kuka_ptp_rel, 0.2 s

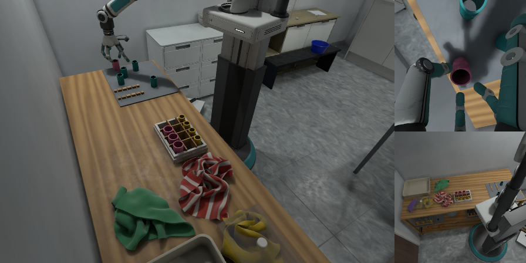R joints 58 86 38 0 56 -58, 436 -604 90, 0 0 -100, 100 0 0, 54, tips 0 -35 146, 110 -35 132, 21 28 146, -21 28 146, -113 -36 129. Torso joints 867. Base. Camera 1054 738 769, -54 -50 -68, -71 70 5

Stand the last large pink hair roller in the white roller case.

PTP_REL {A1 -0.03, A2 1.08, A3 -0.98, A4 0.00, A5 -0.10, A6 0.03}
GRIP(43.9)
SET_thumb({thumb_x 0.0, thumb_y 6.2, thumb_z 0.0})
SET_middle({middle_x -3.6, middle_y -5.1, middle_z 0.1})
SET_ring({ring_x 3.5, ring_y -5.1, ring_z 0.0})
